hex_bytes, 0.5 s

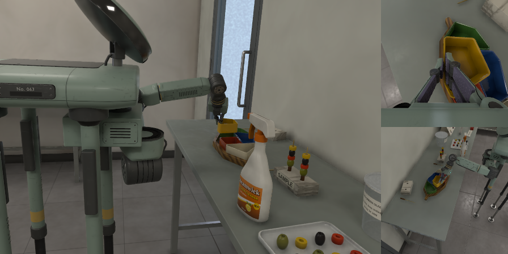R 158 368 1426, 15 80 58, 97 -1 -24, 3. Base. Camera 1416, 1 27 96, 100 -5 0

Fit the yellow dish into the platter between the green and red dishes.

71B7E391D800800800FFF800800800
